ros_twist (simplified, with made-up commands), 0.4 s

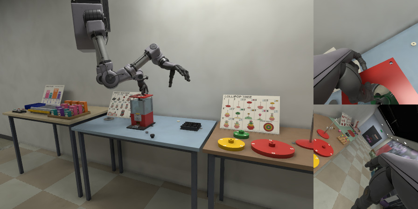R 480 -354 434, 5 -39 -92, 70 -64 30, 96, tips 15 -12 123, 26 105 124, 5 106 125, -16 106 122, -40 102 103. L 389 338 273, -8 -18 -98, -52 -83 20, 17, tips 16 -24 110, 23 -67 109, 5 -45 63, -12 -43 56, -28 -40 51. Base. Camera 109 -1374 524, 22 96 -20, 97 -23 -4

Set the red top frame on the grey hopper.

right_twist: {linear: {x: 0.000, y: 0.000, z: 0.000}, angular: {x: 0.00, y: 0.00, z: 0.00}}
right_gripper: {position: 0.096}
right_thumb: {thumb_x: 0.000, thumb_y: 0.000, thumb_z: 0.000}
right_index: {index_x: 0.000, index_y: 0.000, index_z: 0.000}
right_middle: {middle_x: 0.000, middle_y: 0.000, middle_z: 0.000}
right_ring: {ring_x: 0.000, ring_y: 0.000, ring_z: 0.000}
right_little: {little_x: 0.000, little_y: 0.000, little_z: 0.000}
left_twist: {linear: {x: 0.000, y: -0.001, z: -0.010}, angular: {x: 0.00, y: 0.00, z: 0.00}}
left_gripper: {position: 0.002}
left_thumb: {thumb_x: 0.000, thumb_y: 0.000, thumb_z: 0.000}
left_index: {index_x: 0.000, index_y: 0.000, index_z: 0.000}
left_middle: {middle_x: 0.000, middle_y: 0.000, middle_z: 0.000}
left_ring: {ring_x: 0.000, ring_y: 0.000, ring_z: 0.000}
left_little: {little_x: 0.000, little_y: 0.000, little_z: 0.000}
cmd_vel: {linear: {x: 0.000, y: 0.000}, angular: {z: 0.000}}
